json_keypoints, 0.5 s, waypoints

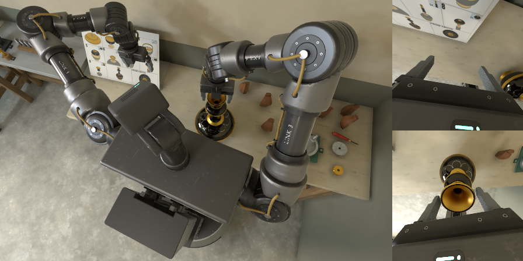R 352 10 331, 0 0 -100, 28 -96 0, 84. L 417 414 233, 0 0 -100, 17 -99 0, 106. Base. Camera -46 -128 1098, 30 19 -93, 41 -91 -5
{"right": {"points": [351.3, 10.4, 451.0, 337.3, 60.0, 331.0, 366.1, -39.5, 331.1]}, "left": {"points": [416.5, 413.9, 352.6, 427.5, 352.0, 232.6, 406.4, 476.0, 232.6]}, "base": [0.0, 0.0, 0.000]}

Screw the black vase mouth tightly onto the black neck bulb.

{"right": {"points": [351.5, 9.9, 451.0, 340.8, 49.0, 331.0, 363.0, -29.3, 331.1]}, "left": {"points": [416.9, 414.5, 352.4, 427.9, 352.6, 232.4, 406.8, 476.6, 232.5]}, "base": [0.2, 0.0, -0.001]}
